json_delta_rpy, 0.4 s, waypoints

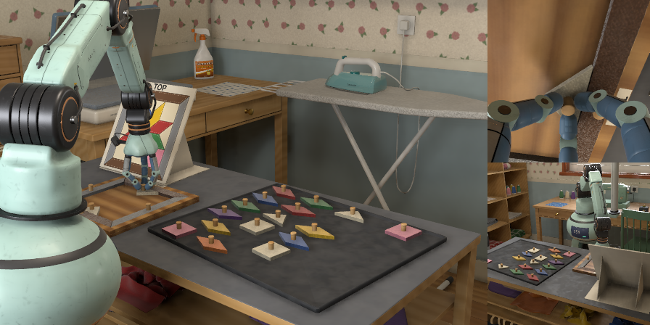R 482 324 817, 0 0 -100, 95 -32 0, 14, tips 0 -15 146, 13 7 146, -13 7 146. Base. Camera -631 -1018 1413, 72 63 -30, 65 -76 -2

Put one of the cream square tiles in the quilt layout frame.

{"arm": {"position": {"x": 0.8, "y": -35.2, "z": 28.5}, "rotation": {"roll": 0.0, "pitch": -0.1, "yaw": -6.0}, "grip": 0.18, "thumb": {"thumb_x": 0.0, "thumb_y": -5.4, "thumb_z": 0.1}, "index": {"index_x": 4.8, "index_y": 2.4, "index_z": 0.2}, "middle": {"middle_x": -4.4, "middle_y": 3.1, "middle_z": 0.3}}, "base": {"forward": -0.1, "left": 0.0, "turn_left": 0.0}}
